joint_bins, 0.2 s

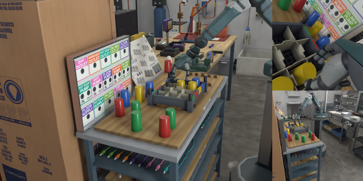R joints 47 34 102 7 0, 487 -435 134, 0 0 -100, 68 -73 0, 53, tips 15 13 124, 24 81 126, 7 81 126. Torso joints 704. Base. Camera 1746 520 689, -63 -68 -37, -72 70 -5

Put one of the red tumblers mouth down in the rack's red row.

140 124 122 138 128 151 128 128 128 128 128 128 128 128 128 128 128 128 128
